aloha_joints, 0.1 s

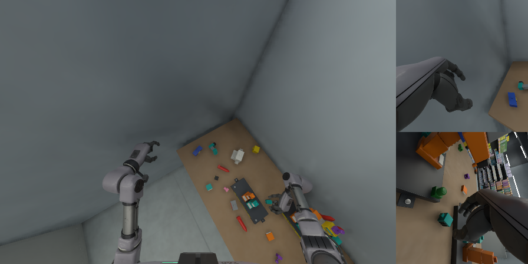R joints -8 32 66 53 -105 157, 153 -453 58, 2 50 -87, -100 6 0, 41, tips 15 19 124, 23 75 126, 5 75 125, -11 40 66, -27 38 60. L joints -21 3 136 19 -59 0, 403 214 329, 30 -29 -91, -94 7 -33, 31, tips 15 -14 125, 23 -78 126, 5 -44 74, -11 -40 66, -27 -38 60. Torso joints 670. Base. Head 0 66. Camera 219 0 980, 41 0 -91, 0 -100 0
[-0.360, 0.060, 2.372, 0.336, -1.030, 0.004, 0.33, 0.015, -0.014, 0.125, 0.023, -0.078, 0.126, 0.005, -0.044, 0.074, -0.011, -0.040, 0.066, -0.027, -0.038, 0.060, -0.141, 0.556, 1.143, 0.925, -1.835, 2.734, 0.43, 0.015, 0.019, 0.124, 0.023, 0.075, 0.126, 0.005, 0.075, 0.125, -0.011, 0.040, 0.066, -0.027, 0.038, 0.060, 0.670, 0.000, 0.000, 0.000, 0.001, 1.152]

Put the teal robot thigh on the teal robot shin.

[-0.360, 0.060, 2.372, 0.336, -1.031, 0.005, 0.33, 0.015, -0.014, 0.125, 0.023, -0.078, 0.126, 0.005, -0.044, 0.074, -0.012, -0.040, 0.066, -0.027, -0.038, 0.060, -0.113, 0.543, 1.091, 0.896, -1.823, 2.701, 0.43, 0.015, 0.020, 0.124, 0.023, 0.075, 0.126, 0.005, 0.075, 0.125, -0.011, 0.040, 0.067, -0.027, 0.038, 0.060, 0.670, 0.000, 0.000, 0.000, 0.001, 1.153]
